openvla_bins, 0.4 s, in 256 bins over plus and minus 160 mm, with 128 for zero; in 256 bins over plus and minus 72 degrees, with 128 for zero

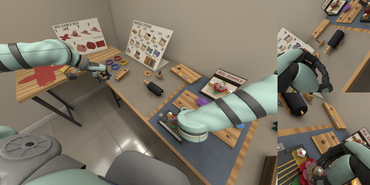R 203 130 463, 6 62 78, 49 -70 52, 24, tips 13 21 105, 20 57 105, 5 57 105. L -169 -61 471, 6 62 78, -86 43 -28, 0, tips 15 -33 90, 17 -42 91, 6 -37 57. Base. Camera 1315, -6 -62 -79

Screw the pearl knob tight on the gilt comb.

129 127 128 129 128 129 48 129 133 128 128 125 128 128 124 128 128 128 128 128 128 128 0 128 128 128 128 128 128 128 128 128 128 128 128
